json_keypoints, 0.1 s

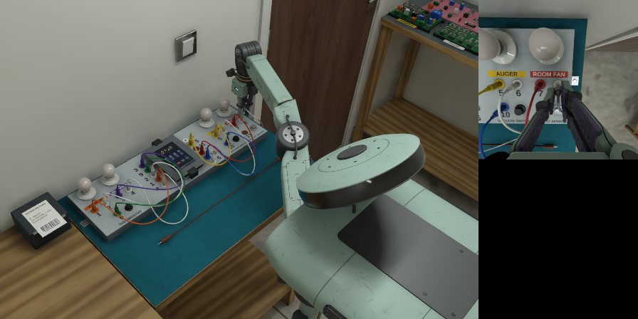R 806 -384 936, 3 0 -100, 1 -100 0, 11. Base. Camera -166 676 2112, 48 -52 -70, -70 -71 5
{"arm": {"points": [802.5, -384.0, 1056.1, 806.0, -368.7, 936.2, 806.3, -399.4, 936.2]}, "base": [0.0, 0.0, 0.000]}

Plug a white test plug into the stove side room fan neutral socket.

{"arm": {"points": [802.4, -384.1, 1051.1, 806.1, -373.1, 931.2, 806.2, -395.1, 931.2]}, "base": [-0.1, 0.0, 0.000]}
